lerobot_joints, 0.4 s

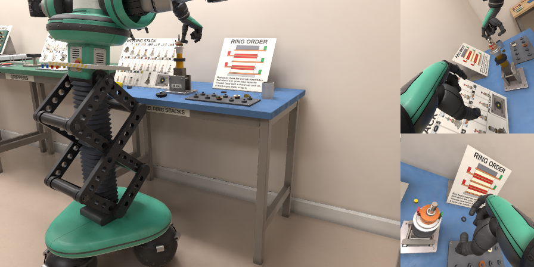R joints 111 54 -99 130 58 -82 95, 469 -124 994, 6 9 -99, 97 -24 4, 25, tips 17 19 106, 17 75 108, 6 43 74, -10 40 66, -21 39 59. L joints -3 93 12 119 138 -40 -52, 455 217 1039, 21 -37 -90, -46 78 -43, 47, tips 15 -4 125, 15 -90 125, 7 -43 74, -10 -40 66, -22 -39 60. Torso joints 240. Base. Camera -790 -1147 1049, 76 58 -30, 61 -79 -1
{"right_j1.pos": 110.6, "right_j2.pos": 53.8, "right_j3.pos": -98.6, "right_j4.pos": 129.6, "right_j5.pos": 57.9, "right_j6.pos": -82.3, "right_j7.pos": 94.7, "right_grip.pos": 26, "right_thumb_x.pos": 16.8, "right_thumb_y.pos": 19.1, "right_thumb_z.pos": 106.4, "right_index_x.pos": 16.6, "right_index_y.pos": 74.9, "right_index_z.pos": 107.6, "right_middle_x.pos": 6.4, "right_middle_y.pos": 43.2, "right_middle_z.pos": 73.8, "right_ring_x.pos": -10.2, "right_ring_y.pos": 40.3, "right_ring_z.pos": 65.9, "right_little_x.pos": -21.0, "right_little_y.pos": 39.2, "right_little_z.pos": 59.1, "left_j1.pos": -3.3, "left_j2.pos": 92.7, "left_j3.pos": 11.7, "left_j4.pos": 118.7, "left_j5.pos": 137.5, "left_j6.pos": -40.5, "left_j7.pos": -52.1, "left_grip.pos": 49, "left_thumb_x.pos": 15.0, "left_thumb_y.pos": -3.9, "left_thumb_z.pos": 124.5, "left_index_x.pos": 14.9, "left_index_y.pos": -89.6, "left_index_z.pos": 125.1, "left_middle_x.pos": 6.5, "left_middle_y.pos": -43.1, "left_middle_z.pos": 73.8, "left_ring_x.pos": -10.1, "left_ring_y.pos": -40.3, "left_ring_z.pos": 65.9, "left_little_x.pos": -21.7, "left_little_y.pos": -39.1, "left_little_z.pos": 59.7, "t1.pos": 240.1, "forward.pos": 0.0, "left.pos": 0.0, "turn_left.pos": 0.0}

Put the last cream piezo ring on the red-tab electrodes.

{"right_j1.pos": 103.2, "right_j2.pos": 79.8, "right_j3.pos": -103.0, "right_j4.pos": 128.8, "right_j5.pos": 58.7, "right_j6.pos": -54.2, "right_j7.pos": 58.0, "right_grip.pos": 26, "right_thumb_x.pos": 16.7, "right_thumb_y.pos": 19.0, "right_thumb_z.pos": 106.4, "right_index_x.pos": 16.6, "right_index_y.pos": 75.0, "right_index_z.pos": 107.6, "right_middle_x.pos": 6.4, "right_middle_y.pos": 43.2, "right_middle_z.pos": 73.9, "right_ring_x.pos": -10.2, "right_ring_y.pos": 40.2, "right_ring_z.pos": 65.9, "right_little_x.pos": -21.4, "right_little_y.pos": 39.3, "right_little_z.pos": 58.9, "left_j1.pos": -3.7, "left_j2.pos": 93.1, "left_j3.pos": 11.7, "left_j4.pos": 118.6, "left_j5.pos": 138.0, "left_j6.pos": -40.2, "left_j7.pos": -52.6, "left_grip.pos": 50, "left_thumb_x.pos": 15.1, "left_thumb_y.pos": -3.6, "left_thumb_z.pos": 124.5, "left_index_x.pos": 14.9, "left_index_y.pos": -89.8, "left_index_z.pos": 125.1, "left_middle_x.pos": 6.5, "left_middle_y.pos": -43.1, "left_middle_z.pos": 73.7, "left_ring_x.pos": -10.1, "left_ring_y.pos": -40.4, "left_ring_z.pos": 66.0, "left_little_x.pos": -21.0, "left_little_y.pos": -39.0, "left_little_z.pos": 59.2, "t1.pos": 241.1, "forward.pos": 0.0, "left.pos": 0.1, "turn_left.pos": 0.0}
